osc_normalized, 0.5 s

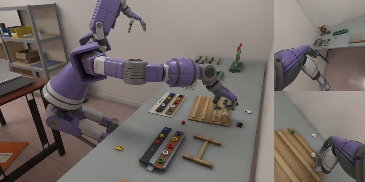R 668 -451 43, -1 0 -100, 97 -25 -1, 12, tips 18 28 106, 17 66 107, 6 43 74, -10 40 66. L 391 349 309, 0 0 -100, -100 0 0, 96, tips 15 12 123, 21 -106 124, 4 -106 125, -13 -107 122. Camera 202 -1178 541, 9 90 -43, 99 -13 -6

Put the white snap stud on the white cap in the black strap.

[0.064, 0.024, -0.018, 0.000, 0.000, 0.000, 0.77, 0.000, 0.000, 0.000, 0.000, 0.000, 0.000, 0.000, 0.000, 0.000, 0.000, 0.000, 0.000, 0.000, 0.000, 0.000, 0.000, 0.000, 0.000, -1.00, 0.000, 0.000, 0.000, 0.000, 0.000, 0.000, 0.000, 0.000, 0.000, 0.000, 0.000, 0.000]
